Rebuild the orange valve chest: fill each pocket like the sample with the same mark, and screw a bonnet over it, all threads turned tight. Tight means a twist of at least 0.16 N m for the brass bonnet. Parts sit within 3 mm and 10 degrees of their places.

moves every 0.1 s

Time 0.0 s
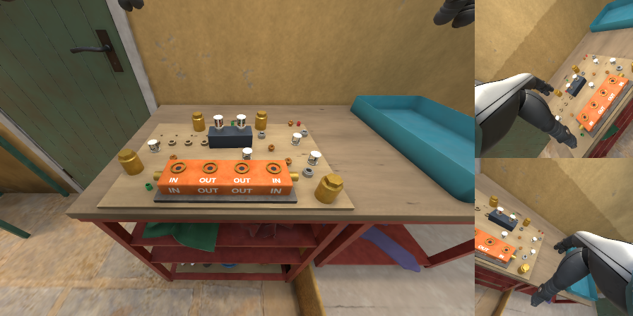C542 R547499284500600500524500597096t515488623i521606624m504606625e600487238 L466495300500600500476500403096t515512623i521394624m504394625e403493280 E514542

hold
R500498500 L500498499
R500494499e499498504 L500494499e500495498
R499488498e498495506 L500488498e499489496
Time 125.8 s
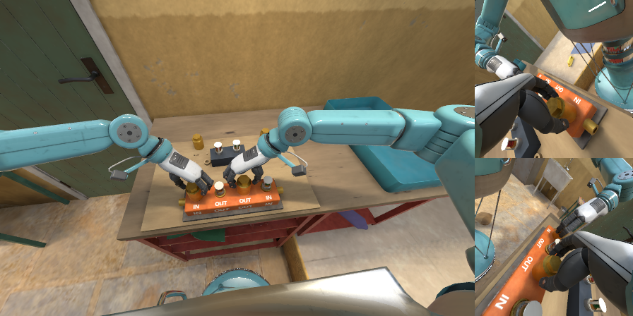C552 R506606310500600498401500485049t514515624i524578625m506579625e599549300 L468606305499600501401499511048t516485624i524422625m506422625e388543273 E492551

R499499500500459501500 L500500500500460500500
R500500499500461500500 L500500499500461499500
R500500499500462500500 L501500498499462499500e491503489
R499500500500462500500 L501500499499463499500e492522489
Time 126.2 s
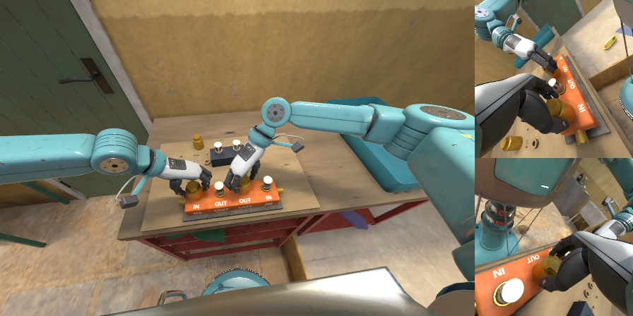C552 R506606310501600498424499435049t514515624i524578625m506579625e589552305 L468606304499600500410499457048t516485624i524422625m506422625e383539268 E492551

R499501500500459500500 L500500501500458500500e497537492
R500501500500453500500 L499500501500452500500
R500500500501448500500t501505500i500495500m500495500 L499499502501446500500t500495500i500505500m500504500
R500499500501445500500e451493508 L500499502501444500500
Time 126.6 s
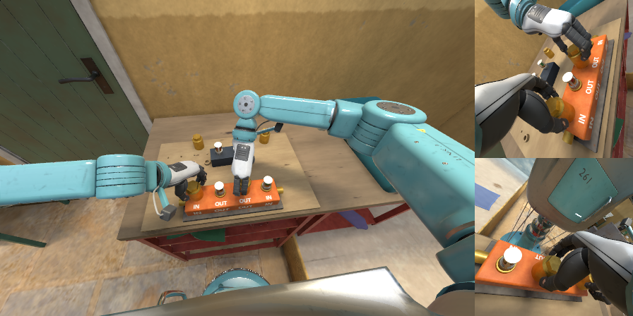C552 R506606310501600499484499401045t515517625i524576625m506576625e572553309 L468606305499600499460499408044t516483624i524424625m506424625e385552268 E492551

R500500500501445499500t500505500i500495500m500495500 L501500502501444500500i500505500m500504500
R500500500501445499500t500501500i500501500m500499500e458485503 L501500501501444500500t499500500i499500500m500500501
Rt500506499i500498500m500498499 Lt500494500i499502500m500501500e530510521
R500500501501511499500t500512498i499495500m500496499 L500500500500511501500t501489498i499504499m500504498
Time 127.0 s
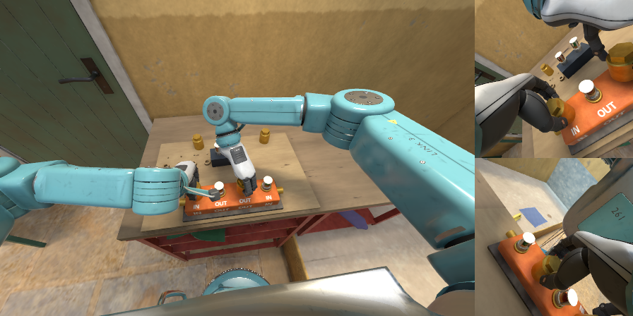C552 R505606310502600500539500408040t515519624i524574625m506574625e556548311 L468606305500600500515500401040t515481624i523426625m506425625e399560279 E492551

R501501500500543500500t501514497i499493499m500494498 L500501500500543502500t501486498i500506499m500506498
R501501500500555500500e544506498 L499500500500555501500i500506499e459476470
R500500500500555500500t502515497i499492498m500492498 L499500500500556500500t499486497i500507499m500507499
R500500500500552500500m500493499 L499500500500553500500
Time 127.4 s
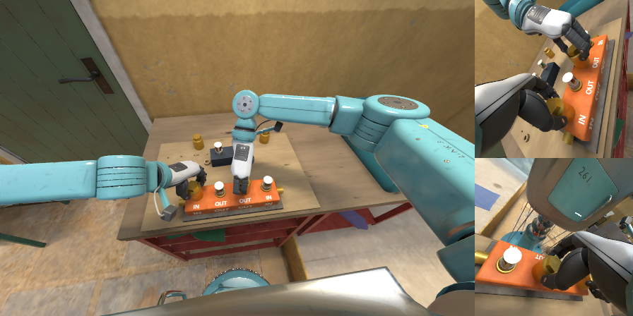C552 R505606310503600499465500406038t514520624i524573625m507572625e572550310 L468606304498600500443499418038t516479624i524427625m506426625e385551268 E492551

R500500500500548501500e545501489 L500500501500549500500
R501500500500544501500 L500500501500545499500
R501500500500542500500 L499500501500542499500
R500500500499541500500e532493488 L499500502500541499500
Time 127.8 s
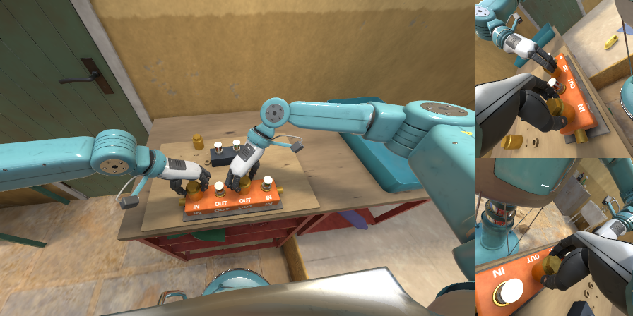C552 R506606310502600498416500446038t514520624i524573625m507572625e588550305 L468606305499600501405499469038t516479624i524427625m506426625e382544266 E492551

R500500500500541501500t504514498 L500500502500541500500e512496515
R501500500500542500500 L501500502500542500500
R501501500500542500500i499494499 L501500502500543500500
R500501499500541500500t503513498m499494498e515507490 L501500501500543499500e523507522
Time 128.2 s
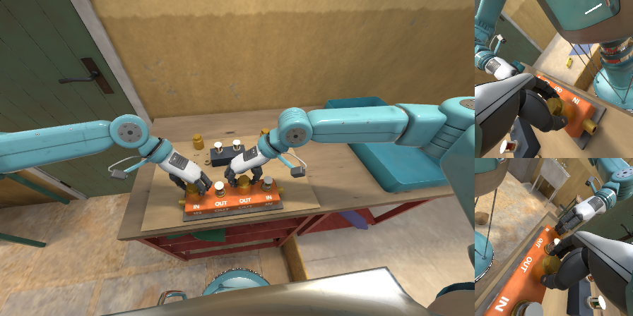C552 R506606310500600498400500504038t515520624i524573625m507572625e599546301 L468606305500600501404499529038t516480624i524427625m506427625e388545273 E492551

R500501498500542500500m499495498e510528489 L501500501500543500500
R500501498500548500500t503512498e501544489 L501500501500548501500
R500501499500553500500 L501500501500553501500
R500500500500556501500t504512498 L501500501500556500500
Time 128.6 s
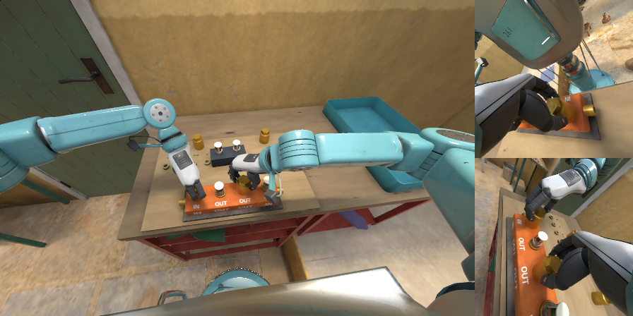C552 R506606310499600498426500567038t514520624i523573625m505573625e599560297 L468606305501600501446500584038t516480624i524427625m506427625e401547283 E492551

R500500500500557500500t503509498i500495499m500496499 L502500501500556500500t499490498i499505499m500504499e545498524
R500500500500557500500t500503500i500499500m500499500 L502500501500556501500t500497500i500501500m500501500
R499500499501546500500t499500500i500501500m500501500e452515513 L502500500500546501500t500501500i500499500m500499500
R499500500501508499500t500499500i500502500m500502500e490493508 L501500500500507501500t499501500i500499500m500499500
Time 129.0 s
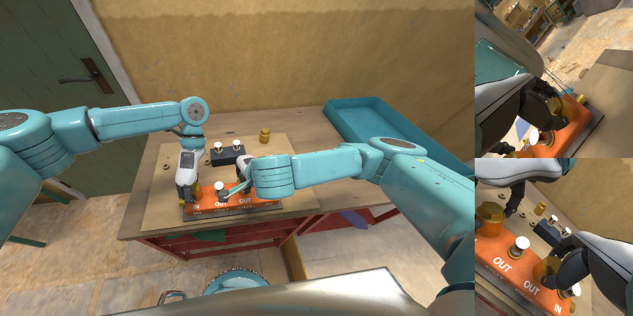C552 R505606310496600500484500599041t513519624i524574625m505574625e582569301 L468606305502600500511500599041t518482624i525426625m507426625e417546291 E492551

R500500500501469498500t501498500i500502500m500502500 L500500500500468501500t498502500i500498500m500498500e480500492
R501500500500449499500t501498500i500503500m500502500e547480487 L500500500500448501500t499502500i500498500m500497500
R501500500500445500500t500497500i500503500m500503500 L500500500500445500500t500503500i500497500m500496500
R501500501500446500500 L500500500500446500500
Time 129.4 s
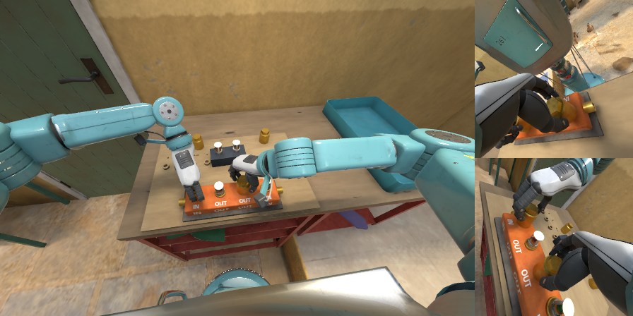C552 R506606310499600498425500566047t514516624i524577625m505577625e596561298 L468606305500600501443499582047t516484624i525423625m507422625e405547286 E492551

R500500501500448500500m500502500 L500500500500448500500i500498500e460497474
R500500501500451500500i500501500m501501500 L500500500500451499500t499501500
R500499502500453501500t501500500 L500500500500453499500i499499500
R499499501500455501500 L499500500500455500500
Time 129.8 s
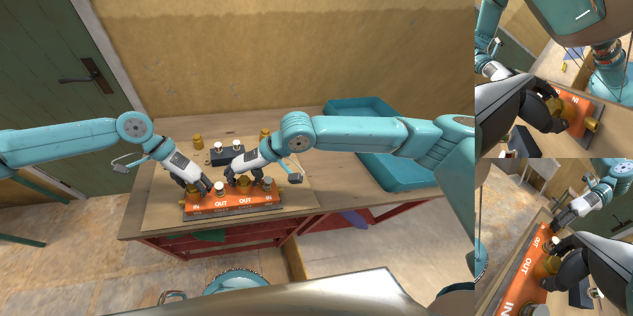C552 R506606310500600498400500501049t515515624i524578625m506578625e601553299 L468606305500600501403499524049t516485624i524422625m507421625e390545275 E492551

R499500501500457501500 L499500500500457500500e479486480
R500500500500459500500 L500500500500458500500
R500500499500460500500 L501499500500459499500e487494486
R499500499500460500500 L501499499500460499500e491513487
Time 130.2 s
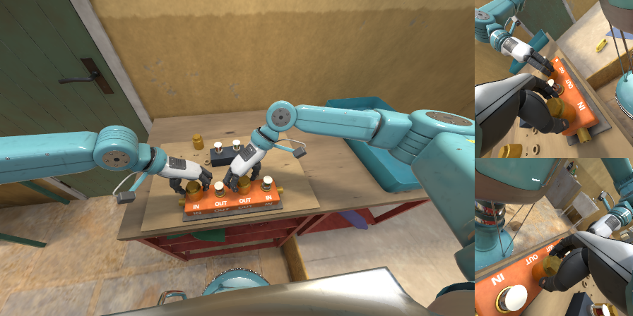C552 R506606310501600498416500445049t515515624i524578625m506578625e592554303 L468606305499600501406499465049t515485624i524422625m507421625e383541268 E492551

R499500500500459500500 L501500499500459500500e495531489
R500500500500454500500m500501500 L500501501500454500500e502543493
R500500500500449500500t500503500i500497500m500498500 L499500502500447500500t500497500i500503500m500503500
R500500500501446499500t500505500i500495500m500495500 L499499502501443500500t500495500i500505500m500505500
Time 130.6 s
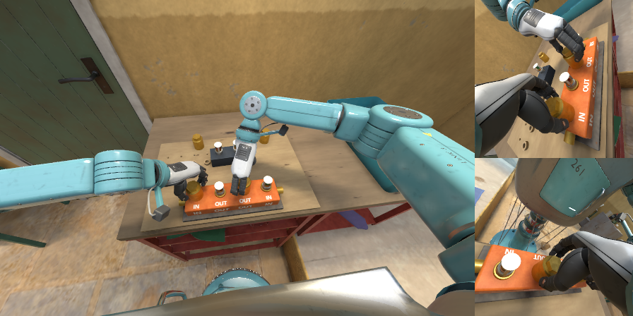C552 R506606310501600498470499404047t515516624i524577625m506577625e576554308 L468606304499600499450498413046t515484624i524423625m507422625e384555266 E492551

R500500500501445499500t500505500e452493507 L501499502502443500500t500495500m500505500
R500500500501445500500t500505500i500496500m500496500e455487505 L501500501501444500500t500495500i500504500m500505500
R500500500501452500500t500503500i500499500m500500499 L500500500500451500500t500497500i500501500m500501500e543517528
R500500500501489499500t500508498i500497499m500498499 L500500500500488501500t501492499i500503500m500503499e511495511
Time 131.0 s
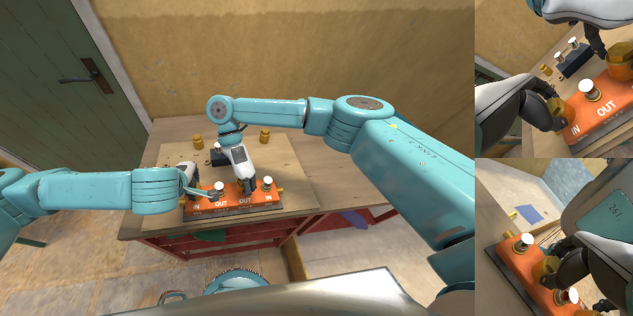C552 R506606310502600500538500408041t516518625i524574625m506574625e558551310 L468606305500600499519499402040t515481625i524426625m507425626e399565276 E492551

R500501501500530499500t500514497i499494499m500495499 L500500500500529501500t502487498i499506499m499506498
R500501500500551500500e539504498 L500500500500551501500t501487497
R500500500500555500500t502514498i499492499m500493499 L500500500500556501500t500485497i499508499m500508498
R500500500500553500500 L500500500500555500500
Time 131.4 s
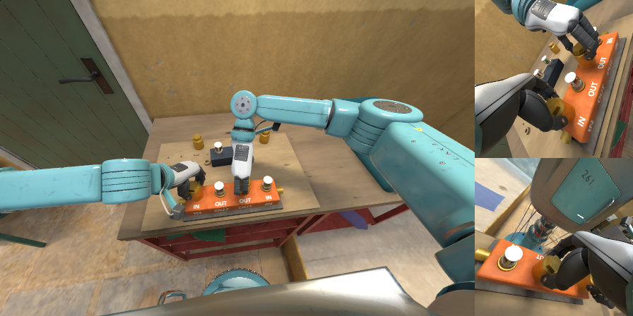C552 R506606310502600499469500405038t515520624i524573625m507573625e570552310 L468606305498600500452499413038t516480624i523427626m506427625e387557269 E492551

R500500500500551500500e547502490 L500500500500552499500
R500500500500548500500 L500500500500549499500t499486497
R501500500500545501500 L499500501500546499500t500488498i500506499m500507499
R501500500500544501500t502513498i499494499m500495499 L499500501500545500500m500506499
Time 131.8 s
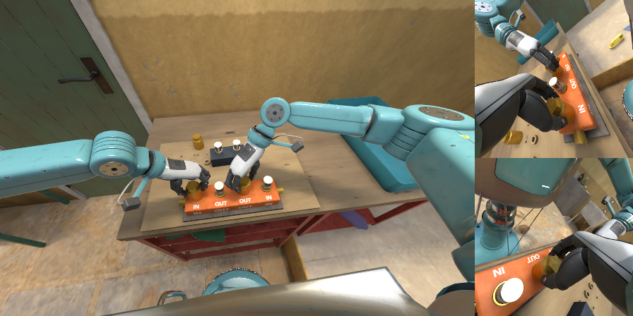C552 R506606310501600498416500446038t515520624i524573625m507573625e589552305 L468606304499600500407499464038t516480624i524427626m506427626e381548265 E492551

R500501500500545500500t502512498e531491487 L500500501500545500500t500489498i500505499
R500501500499546500500i499495499m500495499 L500500501500546500500t499490499m500505499
R500501499499545500500t502511498m500496499e521505487 L500500501500546500500t499491499i499504499
R500501499500545500500e514526485 L501500501500546500500t498492499m500504499
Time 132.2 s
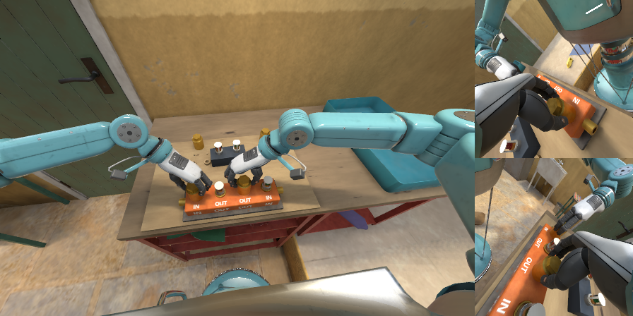C552 R506606310500600498400500508039t514520624i524573625m507573625e600551300 L468606305500600501404500528038t516480625i524427626m506427626e387549272 E492551

R500501499500547500500t503511498e505538486 L501500501500548500500
R500501500500551500500 L501500501500551500500t498493499m500503499
R500501500500553500500 L501500501500553501500i500503500
R500501500500555500500t504513498i499494499m499494498 L501500500500555501500e543495527
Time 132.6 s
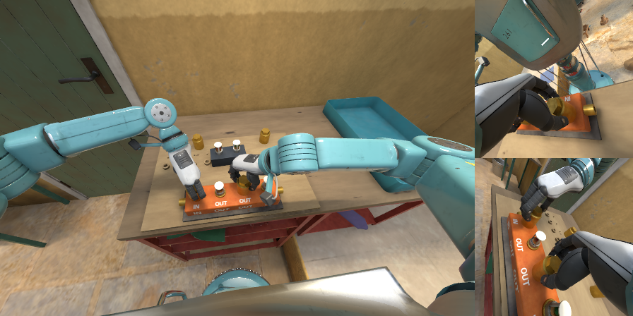C552 R506606310498600499431500573039t514520624i524573625m507573625e598564296 L468606305501600500448500585039t517481625i524427626m507427626e401551283 E492551

R500501500500556500500t502507499i500496499m500497499 L501500500500556500500t498496499i500502499m500502499
R500500500500556500500t500501500i500499500m501500500 L501500500501556501500t500499500i499500500m500501500e541491520
R500500500500545500500t499499500i500501500m501501500 L501500500501546501500t500501500i500499500m500499500e532488514
R500500500500525499500t500499500i500502500m500502500 L501500501500525501500t500501500i500499500m500498500
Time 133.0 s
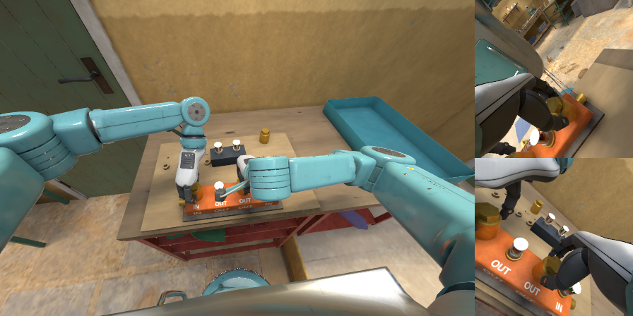C552 R506606310496600500493499600042t513518624i524574625m507574625e580574300 L468606305502600500515500599041t517482625i524425626m507426626e417547291 E492551

Rt501498500i500503500m500502500 Lt500502500i500499500m500497500
Rt501498500i500503500m500503500 L499500500t500503500i500498500m500497500
Rt500497500i500503500m500503500 L499500500t499504500i500496500m500496500
Lt498502500
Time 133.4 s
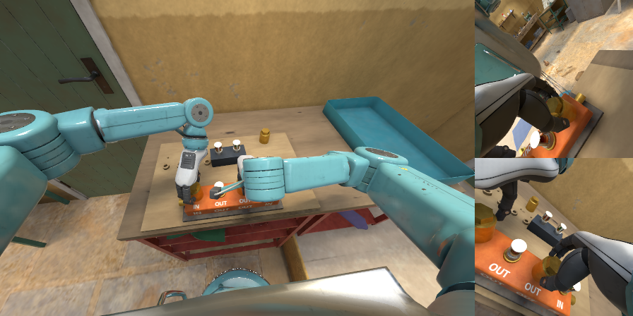C552 R506606310497600500496500600047t514515624i524577625m507578625e577575300 L468606305501600500517500598048t517485625i524422626m507422626e418547292 E492551

R500500499500496500500t501499500 L500500500500496500500i500498500
R500501500500477500500i500501500 L500500500500478500500
R500501500500457500500 L500500500500458500500e472502489
R500500500500447500500 L500500500500447500500
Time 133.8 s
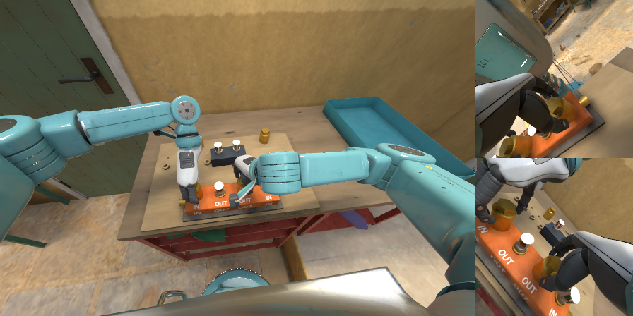C552 R506606310498600499457500590049t515515624i524578625m507578625e587571299 L468606305501600501477500597050t515485625i524421626m507421626e413547289 E492551

R500499500500444500500 L499500500500445500500
R500500500500445500500 L499500499500446500500e458500476
R500500500500446501500e521471499 L500500500500448500500
R501499501499449501500 L500500500500450499500
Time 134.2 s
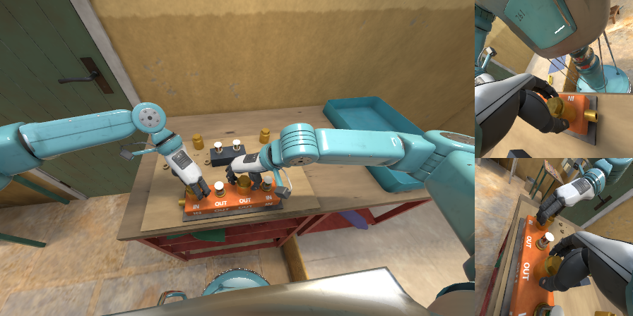C552 R506607309500600498406501533049t515515624i524578625m507578625e600560296 L468606305499600501415499553050t515485625i524421626m507421626e396547280 E492551

R500498502499452501500 L500500500500452499500
R499499501500454501500 L500500499500455499500
R499499501500456501500 L500500500500457500500e479487480
R500499500500457501500 L500500500500457500500
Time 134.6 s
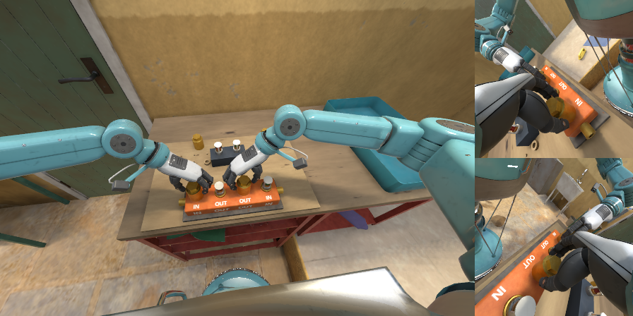C552 R506606310501600498405500468049t515515624i524578625m507578625e596556300 L468607305498600501400498490050t515485625i524421626m507421626e385544270 E492551

R500500500500457500500 L500500499500458499500e489499486
R499501499500458500500 L501500498500459499500e492518487
R499500500500457500500 L501500500500458499500e498533490
R500499500500453500500 L500500501500453500500
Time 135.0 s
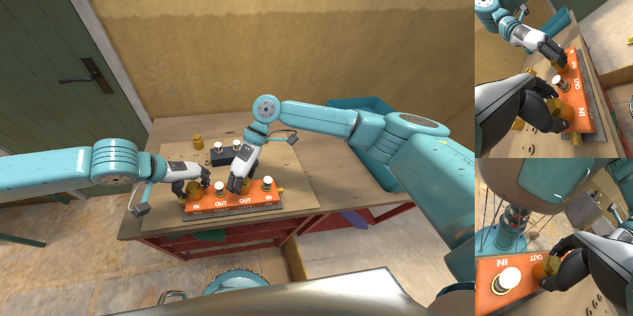C552 R506606310501600498442499419049t515515624i524578625m507578625e583557306 L468607304499600500424499435050t515485625i524421626m507421626e382550265 E492551

R500500500501449500500t500504500i500497500m500497500 L499500502500449500500t500496500i500504500m500504500
R500500500501447500500t500505500i500495500m500495500e452493510 L500499502501446500500t500494500i500505500m500506500
R500501500501445499500t500505500e453487508 L500499502501445500500i500506500
R499500500501444499500t500501500i499500500m499500500e455474507 L501499501501444500500t500496499i500503499m500502499
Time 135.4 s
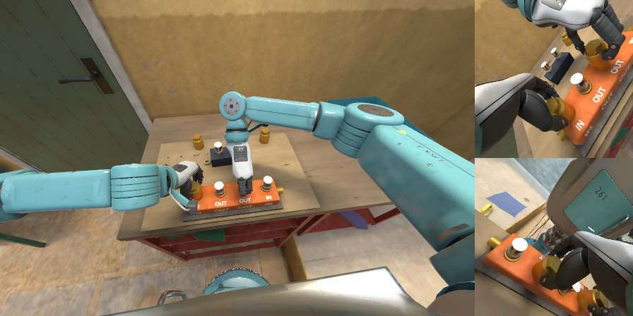C552 R505606310502600500516499401041t515518625i524574625m507574625e564554310 L468606305500600499492499400041t515482625i524426626m507425626e390560271 E492551

R500500500500455499500t501509498i499497499m499497499 L501500500501455500500t501488498i499506499m500505498e541516527
R501500500500494500500t501521495i499491498m499492497 L500500500500494501500t502479495i499509498m499509497e506493508
R501501500501533500500t502530492i499485497m500487496 L500501500500534502500t502478495i499510498m499511497
R501500500500552500500t502528492 L500500500500553501500t502478495i499511498m500511497
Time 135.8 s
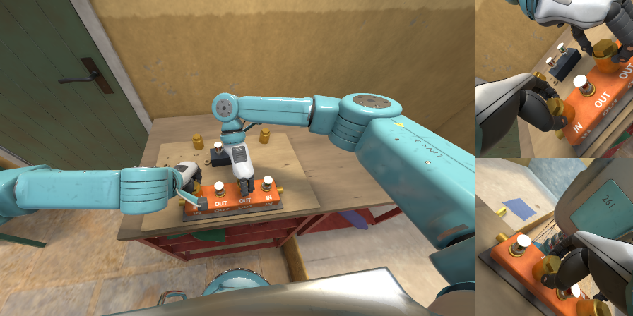C552 R506606310502600500512500401037t514521624i524573625m506573624e561550311 L468606305499600500486500401037t516479624i524428625m506427625e394560275 E492551

R500500500500556500500m500487496e546505495 L499500500500557500500t501480495i499510498
R500500500500554500500t504525493i499488498m500489497 L499501500500555500500t501481496i499509499m500509498
R500500500500551500500t503520495i499490498m500491498 L500501500500552500500t500484497i499507499m500507499
R500500500499547501500t503518496i499492499m500492499e543500489 L500500501500548499500t500486497
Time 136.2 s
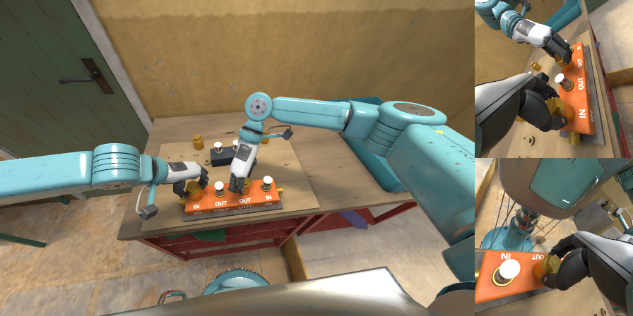C552 R506606310502600499440500420038t514521624i524573625m507573625e579552308 L468607305498600500421499439038t516480624i524428625m506427625e382551265 E492551

R500500500500545501500t503515497i498493499m499494499 L500500501499545499500t500487498i499506499m500506499
R500500499500544501500t503513498i499495499m499495499 L500500501500544499500t500490498i499504499m500505499
R500501499500544500500t503511498 L500500502500545500500t499491498m500504499
R501501500500544500500i499495499m500496499e526489488 L500500502500546500500i499503499
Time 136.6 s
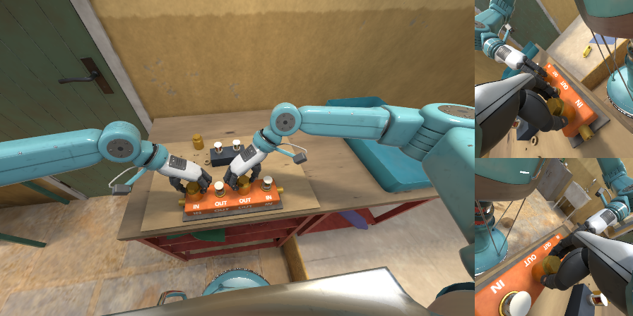C552 R506606310501600498404501472038t514520624i524573625m506573625e594550303 L468606305499600501400499499038t516480624i524427625m506427625e384547268 E492551

R501501500500544500500 L500500501500545499500
R500501499499543500500t502513498e515506490 L501500501500544499500t499488498i499506500m500505499
R500501498499543500500t502515497i499493499m500494498e510530488 L501500501500546500500t499485497i499507499m500507498
R500501499500548500500t503516497e500545488 L501500501500550500500t499484497i499508499
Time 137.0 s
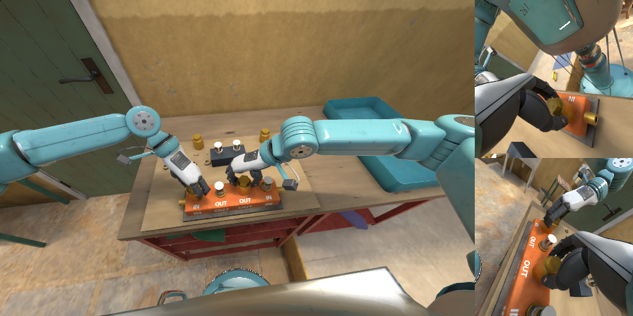C552 R506606310500600498406500534038t513520624i523573625m506573625e601553298 L468607305500600501420500560038t516480624i524427625m506427625e393550277 E492551

R500501500500554500500 L501500501500555500500t498485497i500507498
R500501500500557500500t505515497 L501500501500557501500t498486497m500506498e546496528
R500501500501557500500t503511498i500495499m500495499 L502500501500557501500t499490498i500504499m500504499
R499501500501556500500t500503500i500498500m500499500 L502500501500557500500t500497500i499501500m500501500e542491520
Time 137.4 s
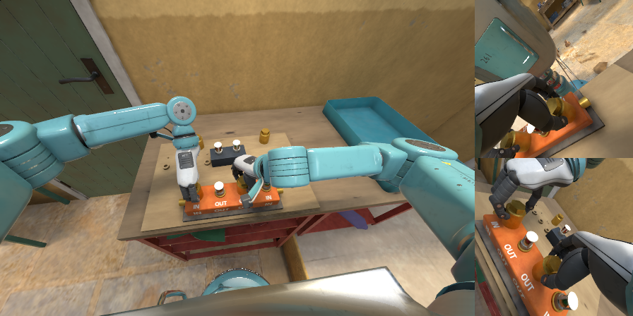C552 R506607310497600499459500591039t514520624i524573625m506573625e592567298 L468607305501600500489500599038t517480624i525427625m507427625e411549288 E492551

R499500500501546500500t499499500i500501500m500501500 L501500500500547500500t500501500i499499500m500499500e533483515
R500500500500507499500t500499500i500502500m500502500 L501500500500508501500t499501500i499499500m500498500
R500501500500467498500t501499500i500502500m500502500 L501500500500467501500t499502500i500498500m500498500e480497493
R501501501500447499500t501498500i500503500m500502500 L500500500500447500500t499502500i500498500m500497500
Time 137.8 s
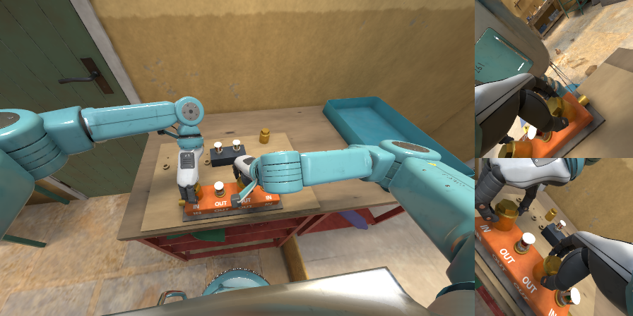C552 R505606310498600499454500589043t513518624i524575625m506576625e587569299 L468607305501600500484500599043t516483624i524425625m507425625e414545290 E492551

R500500500500443500500t500497500m500503500 L500499501500444500500t500504500i500496500m500496500
R500499500500446500500t500497500m500502500 L500500500500446500500t500503500i500497500m500497500
R501500501500449500500t501498500i500501500e517470500 L499500500500449500500t500501500
R501500502500451500500i500501500 L499500500500452499500i500499500
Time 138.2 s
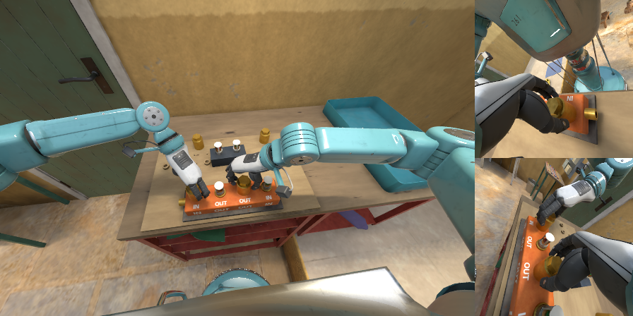C552 R506607310500600498405501532048t514515624i524577625m506578625e601558297 L468606305500600501420499560049t516485624i524422625m507421625e398547281 E492551

R500499503500453501500t502499500i500501500m501501500 L500500500500454499500t499500500
R499499501500455501500 L500500500500455500500e473492476
R499500501500456501500t501500500i500501500 L500500500500456500500
R499500500500455500500 L500500500500456500500
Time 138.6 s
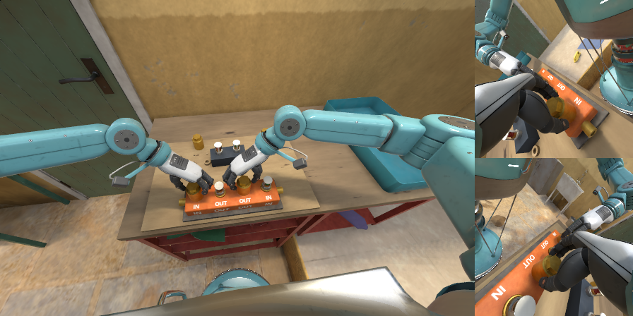C552 R506607310500600498405500468049t515515624i524578625m507579625e596554301 L468607305499600501400499499049t515485624i524421625m507421625e386544271 E492551

R500500499500456500500 L500500499500457499500
R500500499500458500500 L500499499500459499500e489507486
R500500500500459500500 L501500499500459499500e494527488
R499500500500454500500 L500501501500455500500e501539492
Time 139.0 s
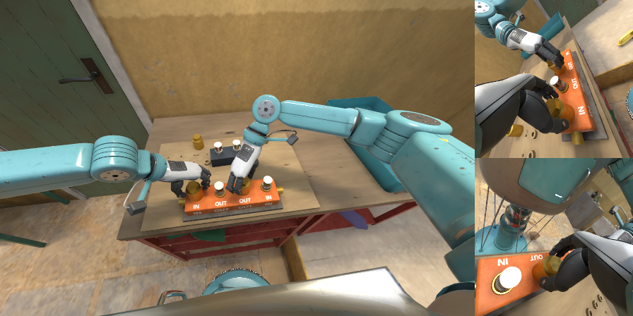C552 R506606310501600498442499418049t515515624i524579625m507579625e583556306 L468607304499600500419499442049t515485624i524421625m507421625e382547265 E492551

R499500500500449500500t500502500i500499500m500499500e453492513 L499500502500449500500t500498500i500502500m500502500
R500500500501446500500t500505500i500495500m500495500 L500499502501445500500t500495500i500505500m500505500
R500500500501444499500t500505500e452489507 L501499502501443500500t500495500m500505500
R500500500501443499500t500505500i500496500m500496500e454480505 L501499501501442500500t500495500i500505500m500505500
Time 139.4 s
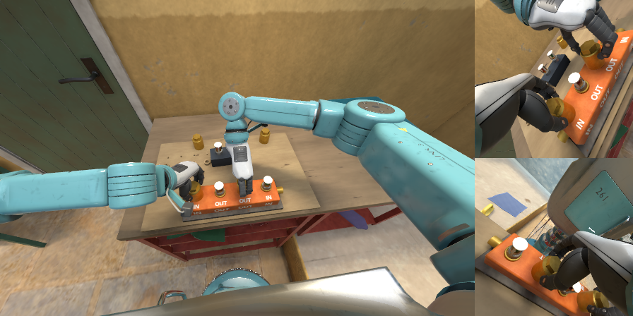C552 R505606310502600500518499402042t515518624i524574625m507574625e564553310 L468607305499600499484499401041t515482625i524426625m507425625e389560270 E492551

R500500500501446500500t500502500i499500500m499500500e460472504 L500500500501445500500i500501500m500501500
R500500500501480500500t500512498i499495499m499496499 L500500500501480501500t501485497i499506499m500506498e519504514
R501501500500523499500t501523494i499489498m500490497e514496501 L500501500500524501500t503474493i499511498m499512496
R501501500500548500500t502530491i499485497m500487496 L499500500499549501500t503471491i498514497m499515495
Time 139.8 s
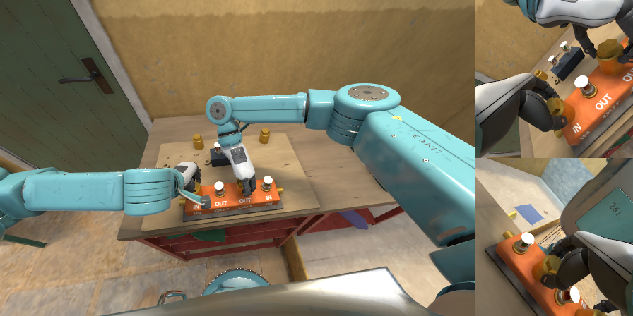C552 R506606310502600500526500403038t514521624i524573625m506573625e557546311 L468607305500600500492500400037t516479624i524427625m506427625e395562275 E492551

R500500500500554500500 L500500500500556501500t502469490i498516496m499516495
R500500500500554500500t504530491i498484497m499486496e546503496 L500501500500555501500m500516495
R500500500500551500500t505530491 L500500500500553500500e480471485
R500500500500548501500 L499500501499549499500
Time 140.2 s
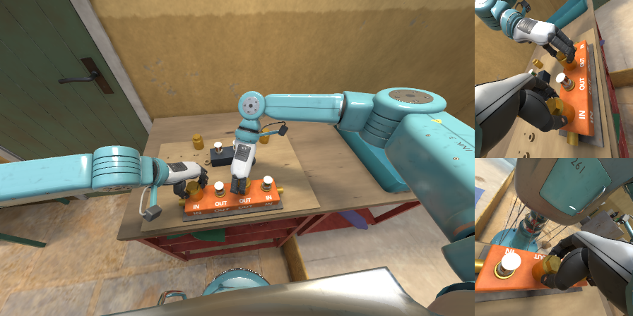C552 R506607310503600499453500412037t515521624i524573625m506572625e575547310 L468607304498600500424499435036t516479624i523428625m506427625e382552265 E492551

R500500500500544501500 L499500501500545499500
R501500500499542501500e536496489 L500500501500542500500
R500501500499542500500 L500500502500543500500
R500501500500543500500e528485489 L500500502500544500500
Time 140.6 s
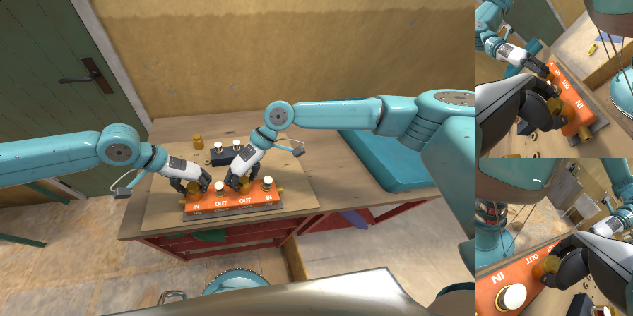C552 R506606310501600498410500456037t515521624i524572625m506572625e590545305 L468607305499600500400499491036t517479624i524428625m506427625e383547268 E492551

R500501500500542500500 L501500501500544500500t500469490
R500501500500540500500 L501500501500542500500
R500501499500538500500e514495493 L501500501500540500500
R500501498499538500500e513516492 L501500501500540500500
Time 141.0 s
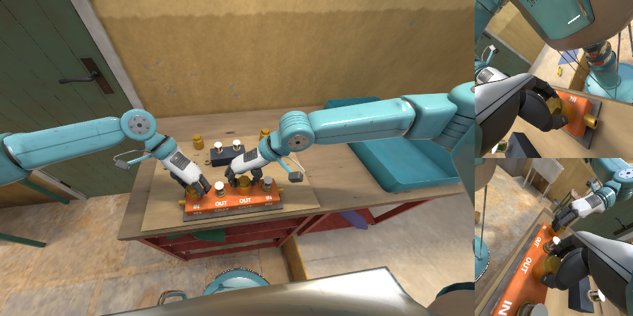C552 R506607310500600498401500512037t514521624i524572625m505572625e598540302 L468607305500600501412500548036t517479624i524428625m506427625e391549276 E492551

R500501498499541500500e510537491 L501500501500543500500t498469490
R500501500500546500500 L501500501500547500500
R500501501500551500500t509531490 L501500500501551500500e540495526
R500501501500552500500 L501500500501553501500e541489524
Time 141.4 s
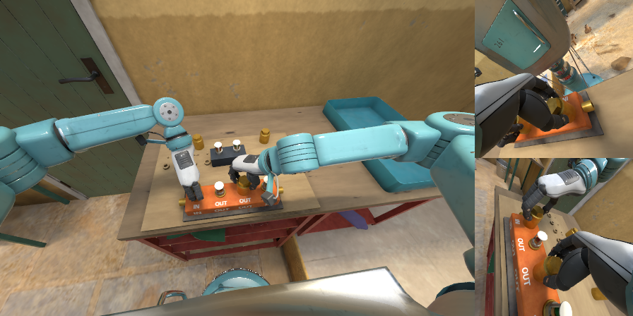C552 R506607310498600498429500570036t508522624i524571625m506573625e598552300 L468607305502600501462500593036t519479624i523428625m506428625e405549285 E492551

R500500501501537500500 L501500500500537501500t495469490
R501500501501517500500t517530491i497486496m500484495 L501500500500516501500
R501500502 L499500500t489469490i500517496m501512496
Rt519530491 L499500500500502501500
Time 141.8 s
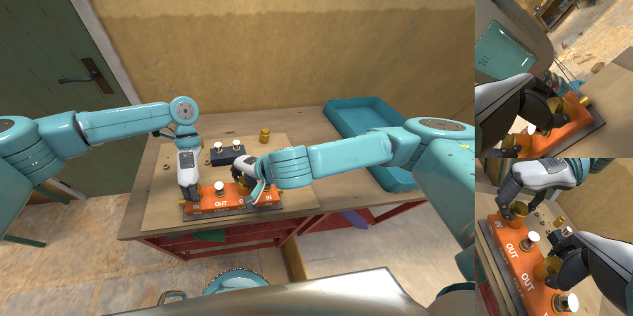C552 R505606310497600499446499584036t506522623i525571625m507573625e593557302 L468607305501600501483500599036t522479624i523427625m505429625e412547289 E492551

hold
R500500501t520531490i496485496 Lt488469490i499516496
Lt487469489
hold
R499501501t520532490 Lt487469489
hold
Rt521532489m498485495 Lt487470489m501513495
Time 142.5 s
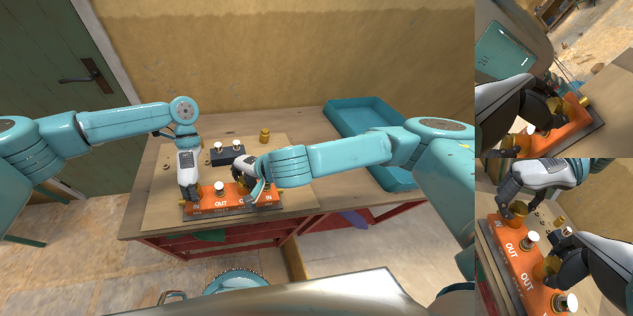C552 R506607310498600499446499584036t510521624i525571625m507572625e593556302 L468607305501600500483500599036t520479624i524427625m505428625e412548289 E492551

hold
hold
Rt512519496i498491498m500492497 Lt492483496i499509499m501508498
Rt500502500i500499500m501500500 Lt499498500i500501500m500501500
Rt499500500i500501500m501502500 Lt500501500i500499500m500499500
